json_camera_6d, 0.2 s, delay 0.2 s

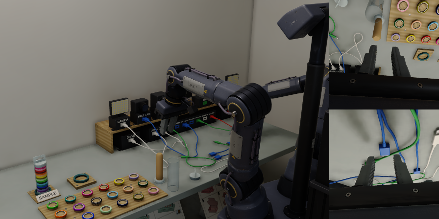R 327 120 1903, -51 86 2, 47 29 -83, 32. L 8 71 1428, -19 81 55, -80 20 -57, 25. Base. Camera 1593, 0 -94 -34
{"right": {"position": [0.327, 0.120, 1.903], "rotation": [0.725, 0.413, 0.551, 0.467, 0.294, -0.834], "gripper": 0.032}, "left": {"position": [0.008, 0.071, 1.428], "rotation": [0.577, 0.545, -0.609, -0.795, 0.203, -0.571], "gripper": 0.025}, "base": [0.000, 0.000, 0.000]}

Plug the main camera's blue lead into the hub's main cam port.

{"right": {"position": [0.315, 0.148, 1.908], "rotation": [0.733, 0.421, 0.535, 0.447, 0.296, -0.844], "gripper": 0.032}, "left": {"position": [0.008, 0.071, 1.428], "rotation": [0.577, 0.545, -0.608, -0.795, 0.204, -0.571], "gripper": 0.025}, "base": [0.000, 0.000, 0.000]}
